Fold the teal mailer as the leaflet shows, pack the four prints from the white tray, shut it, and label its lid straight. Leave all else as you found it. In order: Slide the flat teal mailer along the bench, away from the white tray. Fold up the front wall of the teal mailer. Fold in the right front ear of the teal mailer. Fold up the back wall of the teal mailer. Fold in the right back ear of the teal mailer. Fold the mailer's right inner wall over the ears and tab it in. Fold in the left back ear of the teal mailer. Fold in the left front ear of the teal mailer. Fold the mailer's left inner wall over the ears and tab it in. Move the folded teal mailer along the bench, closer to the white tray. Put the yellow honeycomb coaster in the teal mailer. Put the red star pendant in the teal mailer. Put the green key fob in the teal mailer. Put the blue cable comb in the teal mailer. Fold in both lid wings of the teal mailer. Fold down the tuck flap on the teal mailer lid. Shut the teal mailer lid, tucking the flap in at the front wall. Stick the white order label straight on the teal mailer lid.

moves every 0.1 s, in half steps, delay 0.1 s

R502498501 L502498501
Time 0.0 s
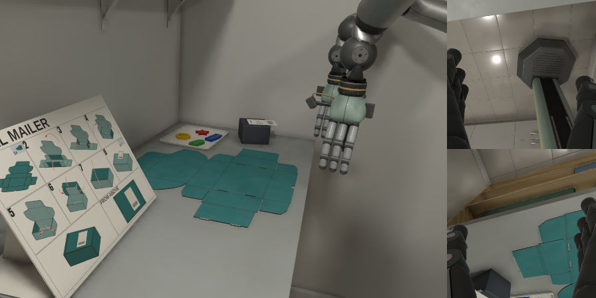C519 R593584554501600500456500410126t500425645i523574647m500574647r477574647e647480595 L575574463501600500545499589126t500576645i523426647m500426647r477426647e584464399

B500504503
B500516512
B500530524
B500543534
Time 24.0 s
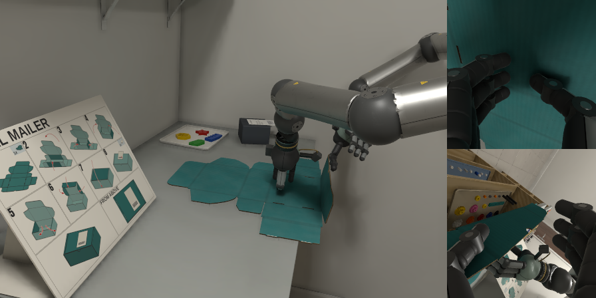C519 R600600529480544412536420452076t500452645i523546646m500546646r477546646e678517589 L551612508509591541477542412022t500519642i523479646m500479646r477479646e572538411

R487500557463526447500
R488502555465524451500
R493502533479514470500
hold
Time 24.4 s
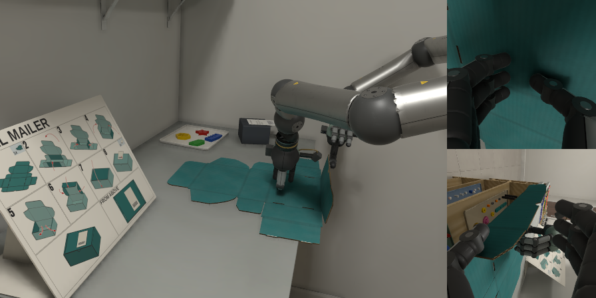C519 R597600541477528407495404472076t500452645i523546646m500546646r477546646e674521588 L551612508509591541477542412022t500519642i523479646m500479646r477479646e572538411

hold
R499500496500500500500
hold
R494500498
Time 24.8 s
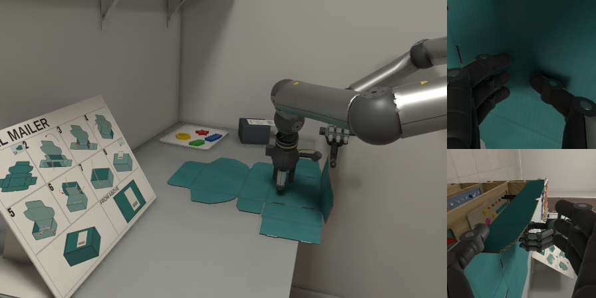C519 R597600541477527407493404474076t500452645i523546646m500546646r477546646e674522588 L551612508509591541477542412022t500519642i523479646m500479646r477479646e572538411

R468494502500498500500
R441490505500496500500
R430490498502496501500
R429490487
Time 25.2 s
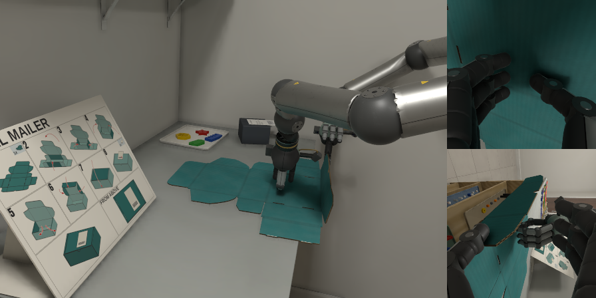C519 R589599542479527406494404474076t500452645i523546646m500546646r477546646e664524586 L551612508509591541477542412022t500519642i523479646m500479646r477479646e572538411

R438492469
R446492453
R468496440
R491498431
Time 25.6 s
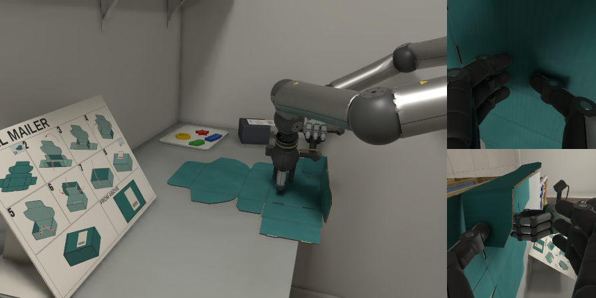C519 R576597535479528406494404473076t500452645i523546646m500546646r477546646e658527584 L551612508509591541477542412022t500519642i523479646m500479646r477479646e572538411

R512502433
R527506437
R536510452
R533510468
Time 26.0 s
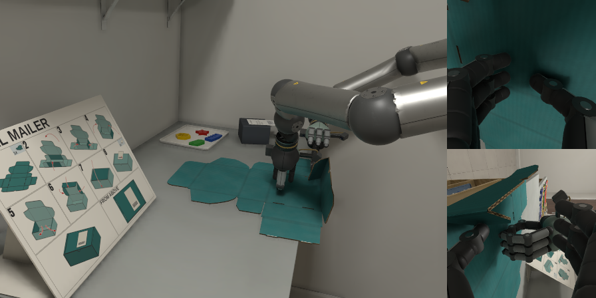C519 R580598521479528406494404473076t500452645i523546646m500546646r477546646e663529585 L551612508509591541477542412022t500519642i523479646m500479646r477479646e572538411

R521506483
hold
R495498505
R485492519
